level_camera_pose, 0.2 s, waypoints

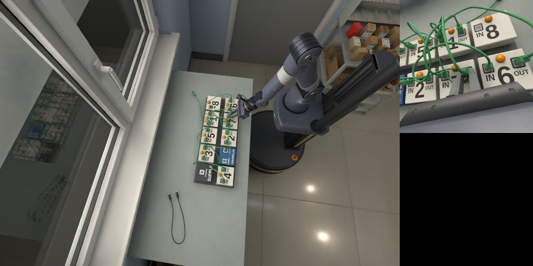R 189 1096 570, -62 79 -1, 6 6 100, 15. Base. Camera 1935, -1 93 38, 100 1 0
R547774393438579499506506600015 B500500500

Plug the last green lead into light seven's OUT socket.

R547771393438579499505506600000
